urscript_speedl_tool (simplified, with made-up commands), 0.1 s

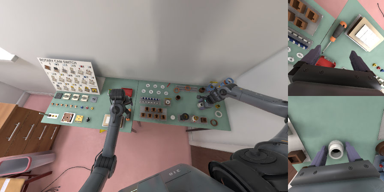R 498 806 252, 0 100 0, 9 0 100, 60. L -144 695 211, 0 100 0, -94 0 -33, 94. Base. Camera 821, 0 92 39, 100 0 0

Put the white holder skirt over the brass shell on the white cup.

right: speedl(in_tool([0.000, 0.000, 0.000, 0.00, 0.00, 0.00]), a=5)
right: rq_move(158)
left: speedl(in_tool([0.000, 0.000, 0.000, 0.00, 0.00, 0.00]), a=5)
left: rq_move(0)
set_base([0.000, 0.000, 0.00])
